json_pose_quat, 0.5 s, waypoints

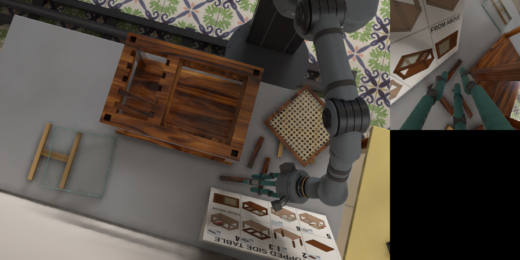R 673 3 100, 10 -61 -78, 10 -78 62, 35. Base. Camera 735 -178 1350, -15 -4 -99, -27 96 0
{"arm": {"position": [0.673, 0.003, 0.100], "rotation": [0.328, 0.942, 0.062, 0.033], "gripper": 0.035}, "base": [0.000, 0.000, 0.000]}

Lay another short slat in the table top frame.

{"arm": {"position": [0.669, 0.006, 0.090], "rotation": [0.322, 0.943, 0.078, 0.028]}, "base": [0.000, 0.001, 0.000]}
